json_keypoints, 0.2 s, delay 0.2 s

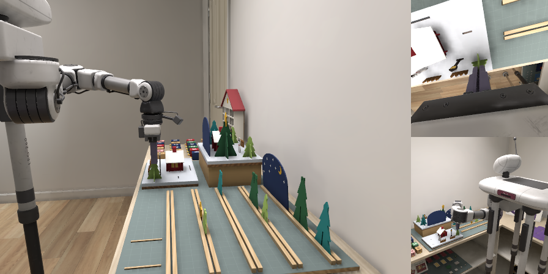R 526 153 98, 0 0 -100, 0 -100 0, 3. Base. Camera 571 -772 334, 13 98 -17, 99 -14 -1
{"arm": {"points": [525.7, 152.8, 217.9, 525.6, 164.6, 98.0, 525.5, 141.9, 97.9]}, "base": [0.0, 0.0, 0.000]}

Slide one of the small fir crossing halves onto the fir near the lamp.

{"arm": {"points": [525.9, 152.9, 210.7, 525.8, 163.4, 90.8, 525.7, 143.4, 90.7]}}
